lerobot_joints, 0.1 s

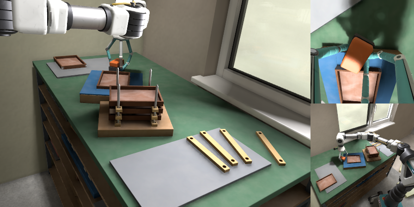R joints 84 55 -76 59 -96 93 -61, 634 -438 860, -3 4 -100, -43 -90 -2, 36, tips 0 -42 199, 5 15 194, -4 15 194. Torso joints 299. Base. Camera -606 -572 1290, 90 -4 -44, -1 -100 8
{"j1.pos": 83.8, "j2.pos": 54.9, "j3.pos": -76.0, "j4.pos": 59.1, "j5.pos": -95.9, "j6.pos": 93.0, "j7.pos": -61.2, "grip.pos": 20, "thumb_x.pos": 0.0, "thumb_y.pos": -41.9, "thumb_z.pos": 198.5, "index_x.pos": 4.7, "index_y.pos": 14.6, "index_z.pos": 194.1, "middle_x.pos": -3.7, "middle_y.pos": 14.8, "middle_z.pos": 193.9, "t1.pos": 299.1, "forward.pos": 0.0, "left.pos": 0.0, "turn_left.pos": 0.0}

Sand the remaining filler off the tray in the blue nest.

{"j1.pos": 83.7, "j2.pos": 54.8, "j3.pos": -76.0, "j4.pos": 60.3, "j5.pos": -95.8, "j6.pos": 93.2, "j7.pos": -61.3, "grip.pos": 12, "thumb_x.pos": 0.0, "thumb_y.pos": -8.6, "thumb_z.pos": 190.8, "index_x.pos": -8.2, "index_y.pos": -4.3, "index_z.pos": 185.8, "middle_x.pos": 6.3, "middle_y.pos": -8.1, "middle_z.pos": 185.7, "t1.pos": 299.1, "forward.pos": -0.1, "left.pos": 0.1, "turn_left.pos": 0.0}
